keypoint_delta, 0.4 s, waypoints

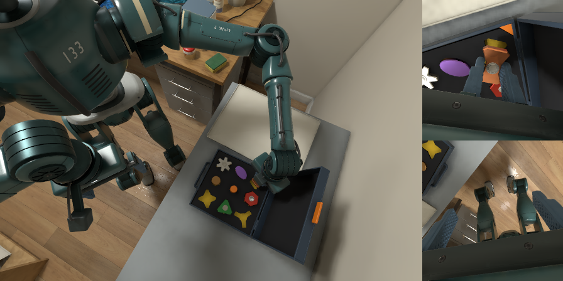R -206 438 77, 0 100 0, -88 0 -47, 110. L 178 656 122, 0 100 0, 55 0 -84, 24. Base. Camera 731, 1 93 37, 100 -1 0

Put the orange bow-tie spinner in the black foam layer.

R500500500 L501518500487499520513499480
